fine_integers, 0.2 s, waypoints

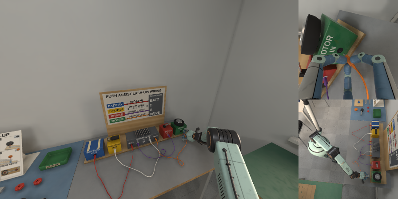R 661 -390 49, 83 0 -56, -56 0 -83, 11, tips 0 -12 132, 12 7 133, -12 6 132. Base. Head -19 23. Camera 61 179 739, 87 -30 -39, -33 -94 0
66110,-39040,4862,-16336,16308,-8715,1056,0,-1235,13214,1244,678,13253,-1213,554,13242,0,0,0,-3373,4040

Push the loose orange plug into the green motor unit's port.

66715,-38827,4762,-16339,16306,-8713,0,0,-1223,13216,180,470,12526,-180,542,12605,-4,2,0,-3389,4016
